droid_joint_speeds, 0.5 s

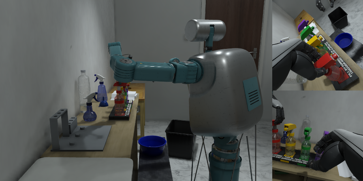R joints 68 32 -41 105 73 -55 27, 578 -28 951, -4 64 -77, 81 47 35, 32, tips 15 24 124, 21 70 125, 4 71 125. L joints 113 65 -79 102 103 -75 -10, 536 288 977, -6 6 -100, -67 73 8, 19, tips 15 -29 124, 23 -63 125, 6 -63 125. Torso joints 170. Base. Camera -521 1212 1225, 69 -69 -21, -71 -71 -2

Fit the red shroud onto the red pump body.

[0.00, 0.00, 0.00, -0.01, 0.00, 0.00, 0.00, 0.67, 0.000, 0.000, 0.000, 0.000, 0.000, 0.000, 0.000, 0.000, 0.000, -0.05, 0.01, -0.01, 0.01, -0.02, 0.05, -0.01, 0.96, 0.000, 0.000, 0.000, 0.000, 0.000, 0.000, 0.001, 0.003, -0.001, -0.001, 0.000, 0.000, 0.000]
